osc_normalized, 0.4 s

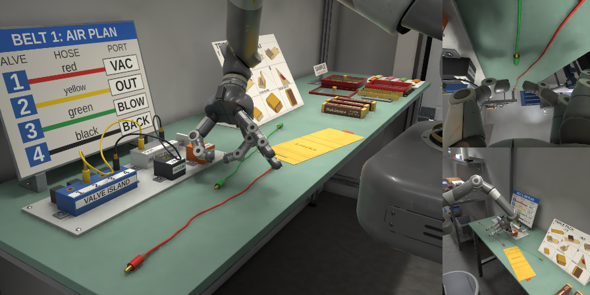R 553 -91 64, -24 61 -75, -96 -24 11, 23, tips 0 -24 158, 30 124 158, 0 22 160, -30 125 156. Camera 14 598 406, 57 -75 -34, -79 -61 1

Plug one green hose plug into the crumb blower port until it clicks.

[-0.004, 0.004, -0.023, 0.000, 0.000, 0.000, 0.70, 0.000, 0.000, 0.000, 0.000, 0.000, 0.000, 0.000, 0.000, 0.000, 0.000, 0.000, 0.000]
